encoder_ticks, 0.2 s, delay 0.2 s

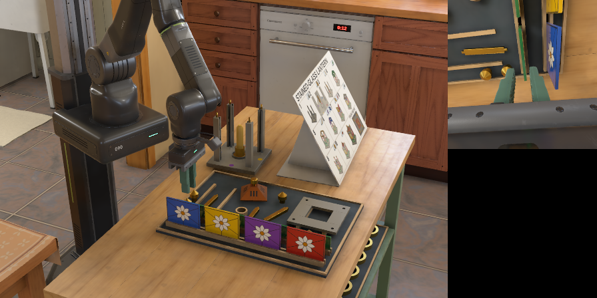R joints 3 46 94 0 40 -24, 525 -89 108, 0 0 -100, 36 -93 0, 20. Torso joints 487. Base. Camera 1669 -991 958, -66 59 -46, 67 74 -1
2082,2574,3118,2052,2499,1774,20,487,0,0,2048

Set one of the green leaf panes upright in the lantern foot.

2085,2594,3115,2048,2482,1767,20,487,0,0,2048
